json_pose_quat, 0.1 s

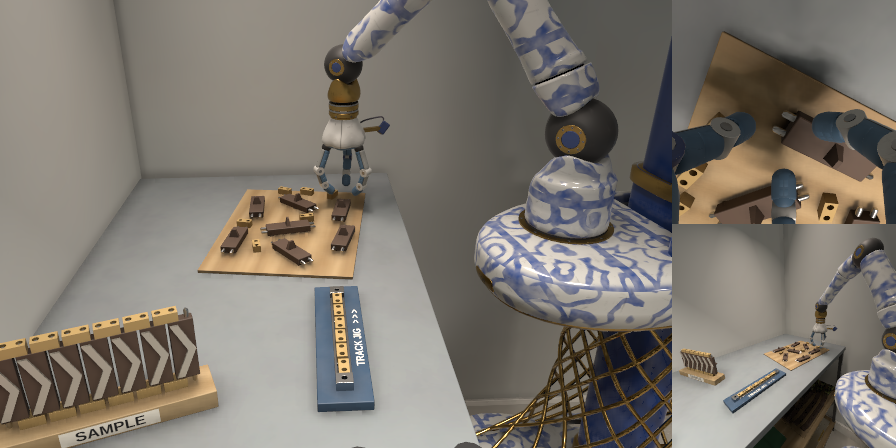R 388 -301 901, 0 0 -100, 37 93 0, 43, tips 0 -30 147, 26 15 147, -26 15 146. Base. Camera 678 843 1375, -21 -88 -43, -97 24 -1
{"arm": {"position": [0.388, -0.301, 0.901], "rotation": [0.001, -0.191, -0.982, 0.001], "gripper": 0.043, "thumb": [0.000, -0.030, 0.147], "index": [0.026, 0.015, 0.147], "middle": [-0.026, 0.015, 0.146]}, "base": [0.000, 0.000, 0.000]}

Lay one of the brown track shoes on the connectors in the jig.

{"arm": {"position": [0.387, -0.302, 0.883], "rotation": [0.002, -0.191, -0.982, 0.001], "index": [0.026, 0.014, 0.147]}}
